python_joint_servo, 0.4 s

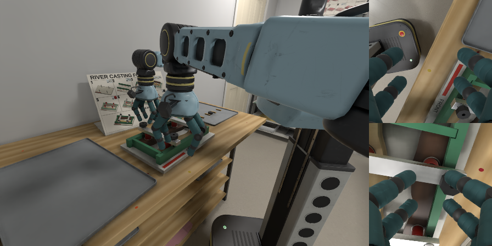R joints 91 8 -91 61 91 -90 73, 553 -17 129, 1 0 -100, 94 -34 1, 29, tips 19 -22 131, 19 23 131, -19 22 131, -19 -23 131. L joints 96 67 -87 124 -83 95 45, 394 238 171, 0 0 -100, 98 -22 0, 56, tips 19 36 131, 19 -36 131, -19 -36 131, -19 36 131. Torso joints 707. Base. Camera 351 587 376, 8 -92 -39, -99 -10 4
right.servo_j([1.595, 0.136, -1.590, 1.070, 1.593, -1.563, 1.277])
right.gripper.move(0.029)
right.move_thumb(0.019, -0.022, 0.131)
right.move_index(0.019, 0.023, 0.131)
right.move_middle(-0.019, 0.022, 0.131)
right.move_ring(-0.019, -0.023, 0.131)
left.servo_j([1.678, 1.165, -1.527, 2.160, -1.457, 1.664, 0.779])
left.gripper.move(0.056)
left.move_thumb(0.019, 0.036, 0.131)
left.move_index(0.019, -0.036, 0.131)
left.move_middle(-0.019, -0.036, 0.131)
left.move_ring(-0.019, 0.036, 0.131)
torso.move(0.707)
base.move(0.000, 0.000, 0.000)

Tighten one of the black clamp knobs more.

right.servo_j([1.583, 0.151, -1.577, 1.186, 1.585, -1.571, 0.394])
right.move_middle(-0.019, 0.023, 0.131)
left.servo_j([1.675, 1.166, -1.529, 2.161, -1.461, 1.661, 0.779])
left.move_index(0.019, -0.037, 0.131)
torso.move(0.709)
